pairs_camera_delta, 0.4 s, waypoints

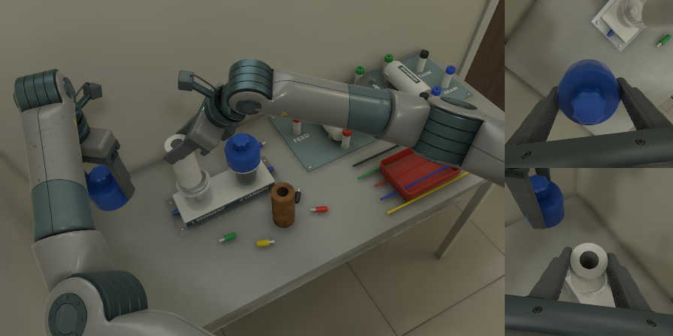R -156 -45 829, -59 32 74, 27 -78 56, 53. L -298 40 830, 9 59 80, 97 12 -19, 84. Base. Camera 893, -9 -59 -80

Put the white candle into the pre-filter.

R: position x=-3 y=-10 z=+22 rotation rx=+0.6 ry=+0.6 rz=+0.7 grip=-10 | L: position x=+0 y=+0 z=+0 grip=-10 | base forward=+0 left=+0 turn_left=+0.0
